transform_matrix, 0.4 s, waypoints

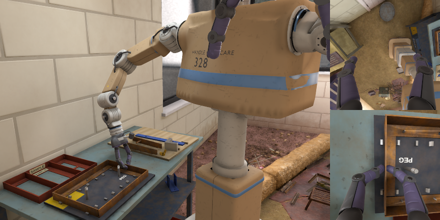R 195 -409 877, -7 36 -93, 93 35 7, 0, tips 0 -8 145, 0 9 147. L 425 329 1387, 0 0 -100, 0 -100 0, 126, tips 0 75 146, 0 -74 147. Base. Camera 703 485 1391, -61 -75 -25, -77 64 -1
right matrix: -0.353 0.933 -0.066 0.195 0.864 0.352 0.359 -0.409 0.358 0.070 -0.931 0.877; gripper: 0.000; thumb: 0.000 -0.008 0.145; index: 0.000 0.009 0.147
left matrix: 1.000 0.000 0.001 0.425 0.000 -1.000 0.003 0.329 0.001 -0.003 -1.000 1.387; gripper: 0.126; thumb: 0.000 0.075 0.146; index: 0.000 -0.074 0.147
base: 0.000 0.000 0.000

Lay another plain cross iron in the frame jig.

right matrix: -0.353 0.933 -0.067 0.195 0.864 0.353 0.360 -0.408 0.359 0.069 -0.931 0.891; gripper: 0.015; thumb: 0.000 -0.016 0.146; index: 0.000 0.015 0.146
left matrix: 1.000 0.000 0.000 0.425 0.000 -1.000 0.002 0.329 0.000 -0.002 -1.000 1.388
